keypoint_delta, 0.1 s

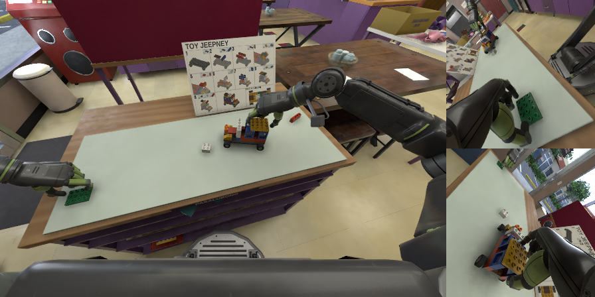R 136 365 403, -9 96 27, -99 -12 12, 49, tips 15 3 124, 15 91 125, 6 43 75, -10 40 66, -21 39 60. L -457 453 180, 1 100 0, -97 1 -26, 34, tips 15 -13 110, 15 -81 111, 6 -44 74, -10 -41 66, -21 -39 59. Base. Head 0 52. Camera 477, 0 79 62, 100 0 0

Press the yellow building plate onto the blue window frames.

R498486515497504468506509469t500500500m500500499r500500499l500500500 L500500500500500500500500500t500500500i500499500m500500499r500500500l500500500 B500500500
